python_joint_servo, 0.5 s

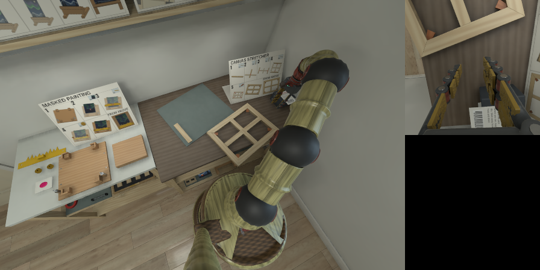R joints 43 43 20 61 7 63 36, 572 -455 122, -2 16 -99, 99 14 0, 42. Torso joints 259. Base. Camera 42 171 912, 46 -10 -88, -22 -98 0
arm.servo_j([0.742, 0.744, 0.356, 1.068, 0.119, 1.095, 0.631])
arm.gripper.move(0.042)
torso.move(0.259)
base.move(0.000, 0.000, 0.000)

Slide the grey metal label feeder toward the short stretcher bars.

arm.servo_j([0.899, 0.964, 0.237, 0.850, 0.415, 1.323, 0.952])
arm.gripper.move(0.109)
